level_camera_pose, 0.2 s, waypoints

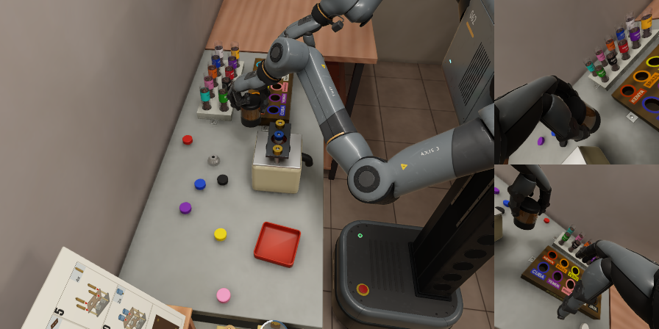R 135 646 968, 0 100 0, -99 0 16, 96, tips 17 -13 122, 29 106 123, 6 107 125, -18 107 121. L -6 678 792, 1 100 -1, 93 -1 -36, 51, tips 17 -10 124, 26 -77 125, 6 -78 125, -14 -42 57. Base. Camera 1642, -2 76 65, 100 2 0
R534661492500600500401500516096t500500500i500500500m500500500r500500500 L499669448501600499593499464051t500500500i500500500m500500500r500500500 B500500500

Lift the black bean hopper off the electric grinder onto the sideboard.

L494689455499600500593501464036t501479497i499511498m500511497
